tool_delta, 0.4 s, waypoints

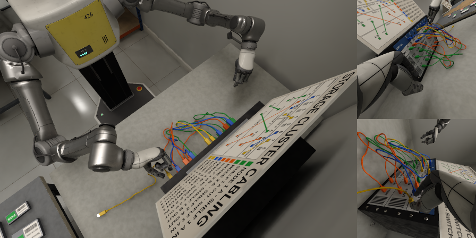R -53 706 81, 50 70 -50, 74 -6 67, 9, tips 16 32 135, 16 69 136, 7 46 76, -11 43 71. L 263 749 496, -8 97 -24, 11 25 96, 14, tips 15 -29 134, 17 -71 136, 7 -47 80, -11 -43 71. Base. Camera 941, -1 93 38, 100 1 0

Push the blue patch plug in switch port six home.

R505519459501500500499t500500500i500499500m499500503r500500500 L500500500500500500499t500499500i500500500m500500500r500499500 B500500500
